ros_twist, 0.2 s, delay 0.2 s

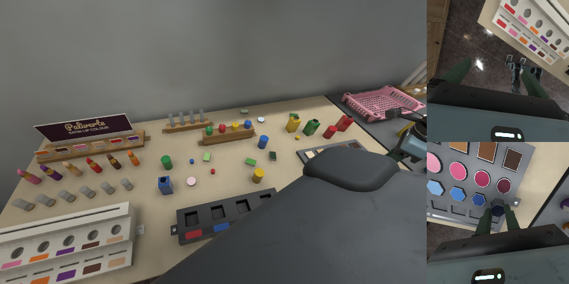R 148 -643 831, 2 0 -100, 19 -98 1, 28. L 335 369 978, 0 0 -100, 0 -100 0, 110. Base. Head -32 50. Camera 196 -41 1256, 54 -34 -77, -53 -85 0

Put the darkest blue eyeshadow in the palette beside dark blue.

right_twist: {linear: {x: 0.001, y: 0.001, z: -0.013}, angular: {x: 0.00, y: 0.00, z: 0.00}}
right_gripper: {position: 0.026}
left_twist: {linear: {x: 0.000, y: 0.000, z: 0.000}, angular: {x: 0.00, y: 0.00, z: 0.00}}
left_gripper: {position: 0.110}
cmd_vel: {linear: {x: 0.000, y: 0.000}, angular: {z: 0.00}}
head: {pan: 0.00, tilt: 0.00}
